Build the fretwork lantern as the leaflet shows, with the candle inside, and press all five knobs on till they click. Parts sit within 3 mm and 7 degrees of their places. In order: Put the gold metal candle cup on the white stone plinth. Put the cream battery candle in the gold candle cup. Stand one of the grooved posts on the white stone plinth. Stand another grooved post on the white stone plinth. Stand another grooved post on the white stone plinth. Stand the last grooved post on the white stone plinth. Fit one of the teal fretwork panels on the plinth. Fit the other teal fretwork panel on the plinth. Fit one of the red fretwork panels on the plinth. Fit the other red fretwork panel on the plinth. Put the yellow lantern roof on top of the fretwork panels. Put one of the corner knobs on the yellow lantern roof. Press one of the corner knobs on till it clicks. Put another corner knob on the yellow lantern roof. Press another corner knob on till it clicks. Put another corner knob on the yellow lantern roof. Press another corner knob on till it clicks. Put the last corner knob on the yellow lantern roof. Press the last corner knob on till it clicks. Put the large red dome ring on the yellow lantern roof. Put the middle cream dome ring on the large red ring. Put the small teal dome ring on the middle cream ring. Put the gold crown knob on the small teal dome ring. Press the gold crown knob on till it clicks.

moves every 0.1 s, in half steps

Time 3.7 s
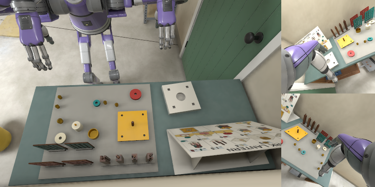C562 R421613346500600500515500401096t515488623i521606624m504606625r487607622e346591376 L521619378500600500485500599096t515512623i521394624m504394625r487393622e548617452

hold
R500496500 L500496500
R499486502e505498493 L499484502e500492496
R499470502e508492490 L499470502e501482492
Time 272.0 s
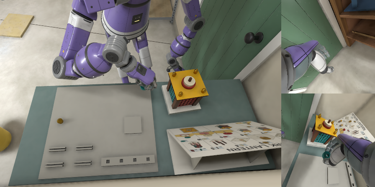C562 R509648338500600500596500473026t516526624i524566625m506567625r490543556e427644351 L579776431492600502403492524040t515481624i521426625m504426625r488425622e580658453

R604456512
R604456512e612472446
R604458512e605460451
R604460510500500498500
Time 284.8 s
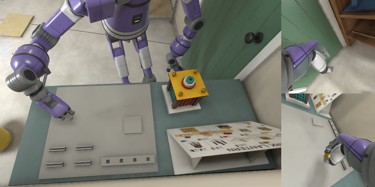C562 R427668312500600500582500443015t515530624i524558625m506560625r490542557e393638393 L579777431492600502403492524040t515481624i521426625m504426625r488425622e581658453

R602470523500496498500t501510498m500494498
R602472523502496498500t501511497i499495498
R603472525502496498500
R603472525500496498500e510504466
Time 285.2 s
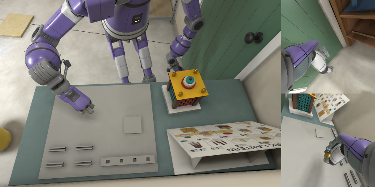C562 R448662317500600501583500445014t515530624i524558625m506560625r490543556e394637389 L579777431492600502403492524040t515481624i521426625m504426625r488425622e581658453

R603472525
R600472523499496496500
R602472523
R602472523502496498500e527496428
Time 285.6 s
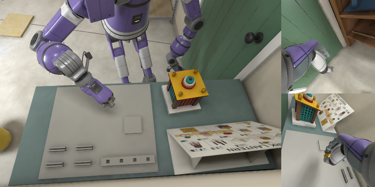C562 R470656322501600500585499447014t515530624i524558625m506560625r490543556e396637378 L579776431492600502403492524040t515481624i521426625m504426625r488425622e581658453

R602472523500496498500e542502421
R602472523500496498500e558510420
R603472525500496498500e577520422
R603470525499496496500e594526427
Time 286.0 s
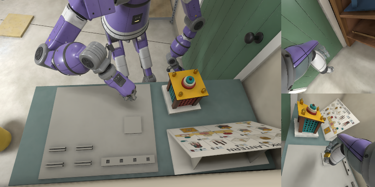C562 R491650327501600500586499449014t515530624i524558625m506560625r490543556e408638360 L579776431492600502403492524040t515481624i521426625m504426625r488425622e580658453

R605470525501496496500e607526430
R604470523502496498500e616520437
R604468523500496498500
R603468525500496498500t501508498i500496499
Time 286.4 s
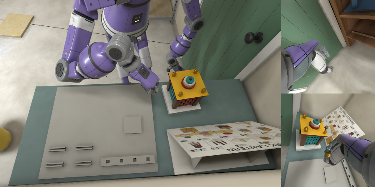C562 R513644332503600500587498451014t515530624i524558625m506560625r490543556e431642347 L579776431492600502403492524040t515481624i521426625m504426625r488425622e580658453

R603470525500496498500t501506498i500497499m499495498
R603470525500496498500e607480463
R603470525500496498500e599466465
R602470523500496498500t501508498e599466475
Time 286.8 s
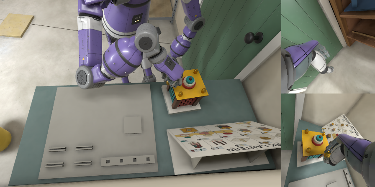C562 R534638337503600500589497454015t516529624i524558625m506560625r490543556e455639339 L579776431492600502403492524040t515481624i521426625m504426625r488425622e580658453

R594476523500496498500t501509498
R585482520t501510498i499496499m500495498
R564494516500498498500t500511498
R543504510m500494498e526490499
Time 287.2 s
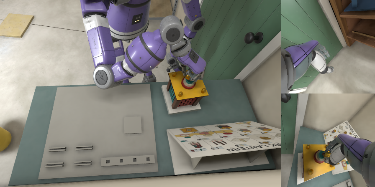C562 R552634341503600500590497456014t516530624i524558625m506560625r490543556e472634338 L579777431492600502403492524040t515481624i521426625m504426625r488425622e580658453

R521508504e506492497
Re499496496
hold
hold
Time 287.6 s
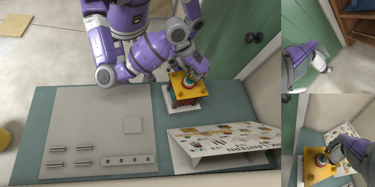C562 R555635342504600500590497456014t515530624i524558625m506560626r490543556e473633337 L578777431492600502403492524040t515481624i521426625m504426625r488425622e580658453

hold
R500502500498500500500
R498506500498500502500
R498506500
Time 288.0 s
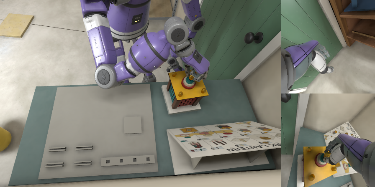C562 R555636342503600499590497456014t515530624i524558625m506560626r490543556e473633337 L579776431492600502403492524040t515481624i521426625m504426625r488425622e581658453

R500506500
R500506500
R500508500
R500510500
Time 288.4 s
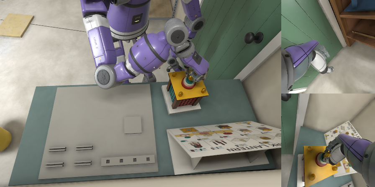C562 R555637342503600500590497456014t515530624i524558625m506560626r490543556e472634337 L579777431492600502403492524040t515481624i521426625m504426625r488425622e580658453

R500510500
R500508500498500500500
R500502500
hold
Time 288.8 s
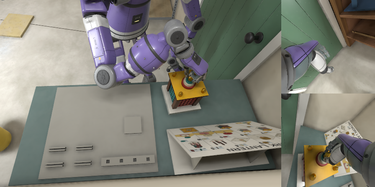C562 R555638342503600499590497456014t515530624i524558625m506560626r490543556e472634338 L579776431492600502403492524040t515481624i521426625m504426625r488425622e580658453

hold
Rt500506498i499497499m500496498
Rt500501500i500499500m500499500
Rt500499500i500501500m500501500
Rt500499500i500502500m500502500
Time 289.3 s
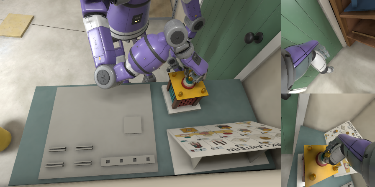C562 R555638342503600499590497456016t515529624i524559625m506561626r490543556e472634338 L579777431492600502403492524040t515481624i521426625m504426625r488425622e580658453

Rt500498500i500503500m500502500
Rt500498500i500503500m500503500
Rt500493500i500509500m500508500r500499503
Rt500495500i500509500m500508500r500499505
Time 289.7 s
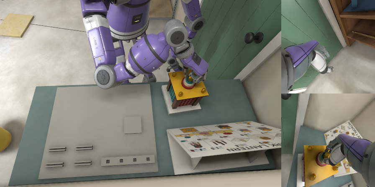C562 R555638342503600499590497456024t515525624i524564625m506565626r490543557e472634338 L579777431492600502403492524040t515481624i521426625m504426625r488425622e580658453

Rt500497500r500499505
Rr500499505
Rr500499505
Rr500499504
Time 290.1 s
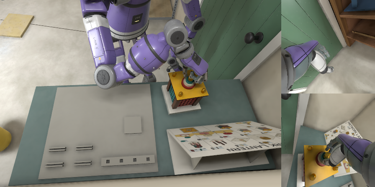C562 R555638342503600499590497456033t515522624i524571625m506571626r490541564e472634338 L579777431492600502403492524040t515481624i521426625m504426625r488425622e580658453

R500498500
R496490501497500494500
R494482501496500491500
R494480501496500489500
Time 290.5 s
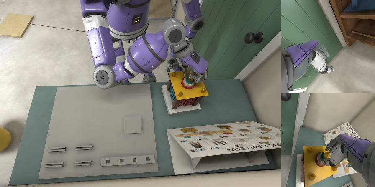C562 R554637342506600497590493456033t515522624i524571625m506571626r490541566e471634337 L579777431492600502403492524040t515481624i521426625m504426625r488425622e580658453

R496482503496500491500
R498492500497500494500
R500498500
hold
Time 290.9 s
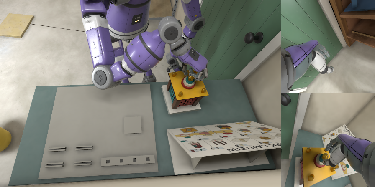C562 R554634342511599495589488456033t515522624i524571625m506571626r490541566e469635337 L579777431492600502403492524040t515481624i521426625m504426625r488425622e580658453

hold
Rt500505500i500495500m500494499
hold
Rt500505500i500495500m501494500
Rt500505500i500495500m501495500
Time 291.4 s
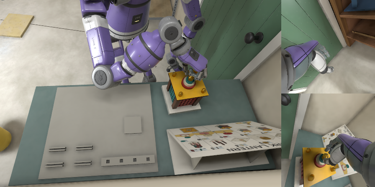C562 R554634342511599495589488456023t515527624i524566625m506565625r490541566e470635337 L579777431492600502403492524040t515481624i521426625m504426625r488425622e580658453

Rt500504500i500495500m500495500
Rt500504500i500494500m500495500
Rt500505500i500494500m500495500
Ri500494500m500499500
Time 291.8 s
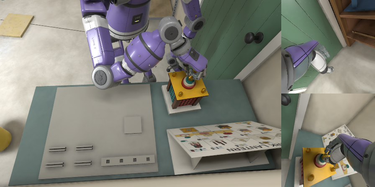C562 R554634342511599495589488456013t515532625i524559626m507560626r490541566e470635337 L579776431492600502403492524040t515481624i521426625m504426625r488425622e580658453

Rt499500500i499494500
Rt500503499i499498499m500497499
Rt501509497i499496498m500494498r500500499
Rt501510497i499497498r500500497
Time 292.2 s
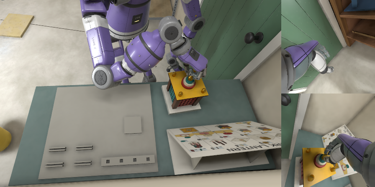C562 R554634342511599495589488456010t515533624i524555625m507559626r490541565e470635337 L579777431492600502403492524040t515481624i521426625m504426625r488425622e580658453

hold
R500504498t500507498r500500497
R502508498m499494497
R500512498
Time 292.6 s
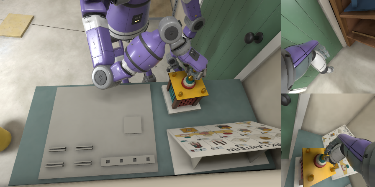C562 R554634342511599495589488456008t515535624i523555625m507559626r490541562e470635337 L579776431492600502403492524040t515481624i521426625m504426625r488425622e580658453

R500514498t501506499
R500516498
R500516498500500502500
hold
hold
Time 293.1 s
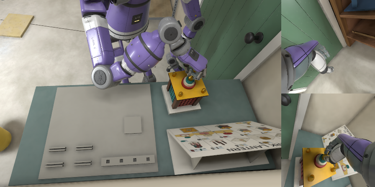C562 R554634342512599495589487457008t515535624i523555625m506560626r490541561e469635338 L578776431492600502403492524040t515481624i521426625m504426625r488425622e580658453

R495490497t501504499i500499500m500496499
R487464496t500501500i500499500m500499500
R463438497t500499500i500501500m500501500
R433430503t499493500i500508500m500507500r500500502e462444461
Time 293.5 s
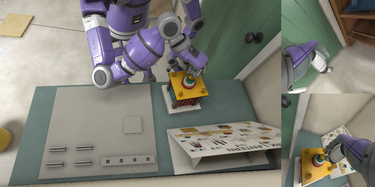C562 R551628341511599495589488456006t515536624i523555625m506558625r490541561e470632336 L579777431492600502403492524040t515481624i521426625m504426625r488425622e581658453

R411432501t500488500i500514500m500511500r500500503e421422448
R402444501t500484501i500517501m500514500r500500503e397414453
R402452501t500483500i500517500m500515500r500500502e388420469
R411462501t500489500i500511500r500500502e402442486
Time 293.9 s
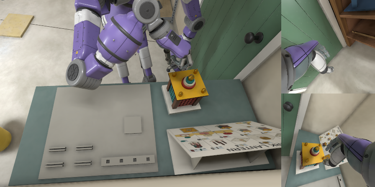C562 R532616342511599494589487456039t515519624i524573625m506574625r490541565e451616327 L579777431492600502403492524040t515481624i521426625m504426625r488425622e580658453

R431472501t500495500
R451482501
R474490501
hold
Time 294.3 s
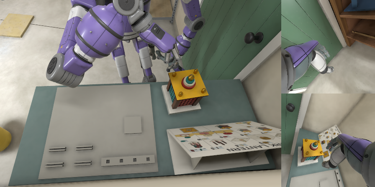C562 R521612342511599495589488456050t515514624i524579625m506579625r490541566e440612327 L578776431492600502403492524040t515481624i521426625m504426625r488425622e580658453

hold
hold
hold
hold
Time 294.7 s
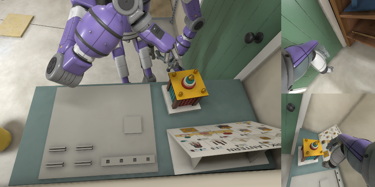C562 R520612342511599495589488456050t515514624i524579625m506579625r490541566e440611327 L579776431492600502403492524040t515481624i521426625m504426625r488425622e580658453

hold
hold
hold
hold
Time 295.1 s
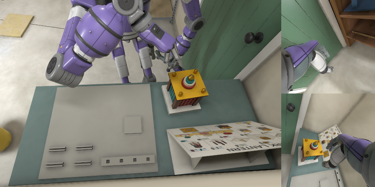C562 R520612342511599495589488456050t515514624i524579625m506579625r490541566e440611327 L579776431492600502403492524040t515481624i521426625m504426625r488425622e580658453

done
